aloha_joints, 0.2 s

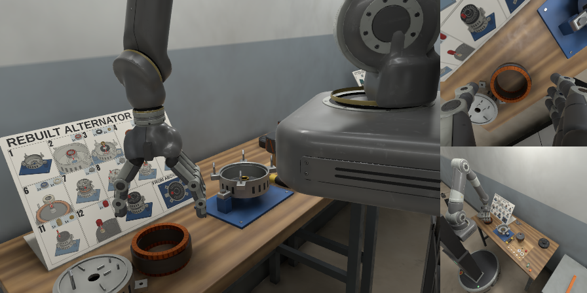R joints -13 30 -6 132 4 21 143, 446 53 109, 0 0 -100, -86 -52 0, 144, tips 0 -85 176, 30 83 178, 0 82 178, -30 83 178. Torso joints 854. Base. Camera 21 530 433, 47 -82 -31, -88 -48 -7
[-0.234, 0.531, -0.105, 2.296, 0.074, 0.371, 2.488, 0.95, 0.000, -0.085, 0.176, 0.030, 0.083, 0.178, 0.000, 0.082, 0.178, -0.030, 0.083, 0.178, 0.854, 0.000, 0.000, 0.000]

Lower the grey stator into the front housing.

[-0.272, 0.536, -0.098, 2.295, 0.068, 0.364, 2.489, 0.95, 0.000, -0.086, 0.176, 0.030, 0.083, 0.179, 0.000, 0.082, 0.178, -0.030, 0.082, 0.178, 0.854, 0.000, 0.000, 0.000]
